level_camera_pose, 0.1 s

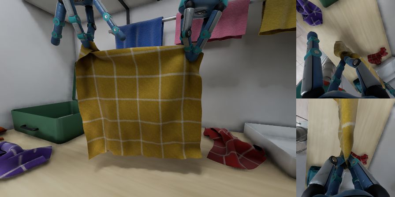R 95 -66 248, -10 97 21, 79 -5 61, 0, tips 0 -3 123, 7 0 128, 0 9 126, -5 0 127. L -141 -100 264, 5 97 24, 11 -24 96, 0, tips 0 3 124, 85 0 118, 0 -7 127, -83 0 119. Base. Head 4 8. Camera 1057, 0 14 99, 100 0 0
R524484312490597521579495561000t500500500i500500500m500500500r500500500 L465475316505597524511476596000t500500500i500500500m500500500r500500500 B500500500 E500500

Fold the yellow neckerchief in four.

R523485309493598521578492562000t500528476i453500456m500459459r546500456 L464477313504597522525478594000t500470475m500546457r499500498
